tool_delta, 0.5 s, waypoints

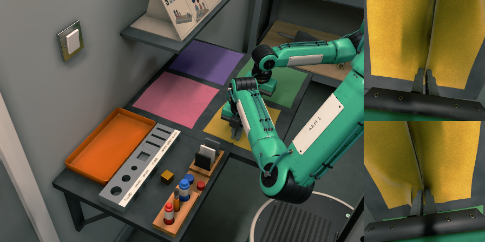R 295 940 1078, 1 100 0, -87 0 49, 6. L 206 940 910, 1 100 1, 87 0 -50, 6. Base. Camera 947, 1 69 72, 100 -2 0

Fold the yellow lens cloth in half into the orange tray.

R500500480500500500498 L500500480500500501494 B500500500
